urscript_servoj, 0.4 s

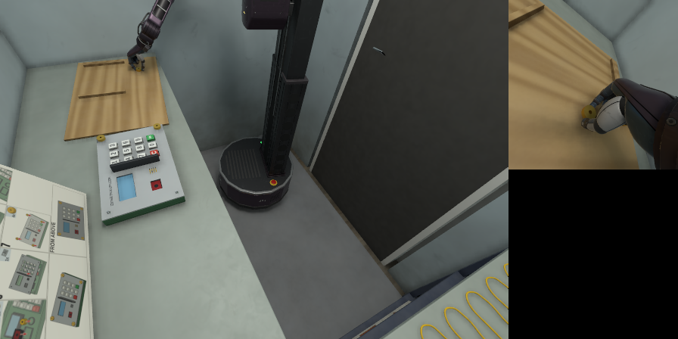R joints 79 25 -119 76 41 -49 95, 602 -122 872, 0 0 -100, 98 -21 0, 11, tips 13 23 105, 13 57 105, 5 36 62, -9 34 55, -18 33 49. Torso joints 756. Base. Camera 306 1074 1501, -17 -62 -77, -98 18 7
servoj([1.3841, 0.4349, -2.0732, 1.3192, 0.7181, -0.8559, 1.6652])
rq_move(219)
set_thumb([0.013, 0.023, 0.105])
set_index([0.013, 0.057, 0.105])
set_middle([0.005, 0.036, 0.062])
set_ring([-0.009, 0.034, 0.055])
set_little([-0.018, 0.033, 0.049])
set_torso([0.756])
set_base([0.000, 0.000, 0.0000])

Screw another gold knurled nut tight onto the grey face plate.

servoj([1.5271, 0.4645, -2.0605, 1.4426, 0.8330, -0.9236, 1.5865])
rq_move(255)
set_thumb([0.013, 0.030, 0.103])
set_index([0.014, 0.051, 0.104])
set_middle([0.006, 0.036, 0.058])
set_ring([-0.009, 0.034, 0.051])
set_little([-0.018, 0.033, 0.046])
set_torso([0.758])
set_base([0.000, 0.000, -0.0005])
